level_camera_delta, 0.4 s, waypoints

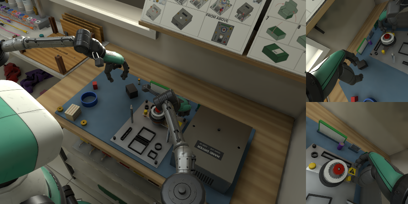R 117 739 581, 0 100 -1, 65 1 76, 32, tips 15 23 124, 24 70 126, 6 70 125, -10 40 66, -21 39 59. L -124 641 700, 0 100 -1, -87 0 -49, 34, tips 15 -22 124, 24 -71 125, 6 -72 126, -10 -40 66, -22 -39 59. Base. Camera 811, 3 75 66, 100 -4 0

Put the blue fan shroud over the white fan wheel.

R483503482500500500491t500503500i500497500m500498500r499501500l500500500 L500500500t500500500i500500500m500500500r500500499l500500500
